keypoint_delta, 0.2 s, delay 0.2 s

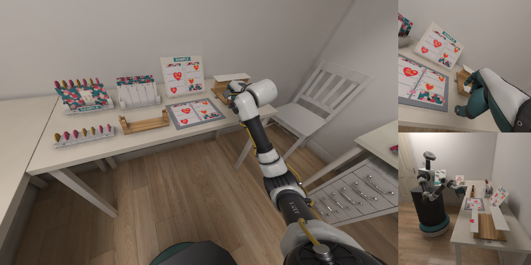R 170 334 557, -6 91 42, -15 -42 89, 37, tips 15 11 124, 15 83 125, 7 43 74, -10 41 66, -22 39 60. Base. Head -26 34. Camera 1262, 7 71 70, 100 -9 0

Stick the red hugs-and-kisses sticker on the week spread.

R512466461506502495520499505t500500500i500500500m500500500r500500499l500500499 E501500
